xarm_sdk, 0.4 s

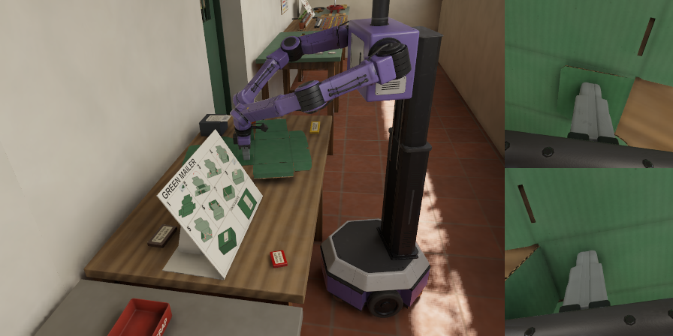R 589 -114 15, 0 0 -100, 3 100 0, 0. L 593 42 21, 0 -17 -99, 3 98 -17, 0. Base. Camera 516 1535 781, 3 -88 -48, -100 1 -8
right.set_servo_cartesian([588.8, -113.8, 14.9, -180.0, 0.0, 178.3])
right.set_gripper_position(0)
left.set_servo_cartesian([592.7, 41.9, 21.1, -170.1, 0.1, 178.3])
left.set_gripper_position(0)
base.move(0.0, 0.0, 0.0)

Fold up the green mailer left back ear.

right.set_servo_cartesian([589.7, -114.6, 11.8, -179.9, 0.0, 178.3])
left.set_servo_cartesian([594.9, 103.1, 69.3, -166.4, 0.1, 178.3])
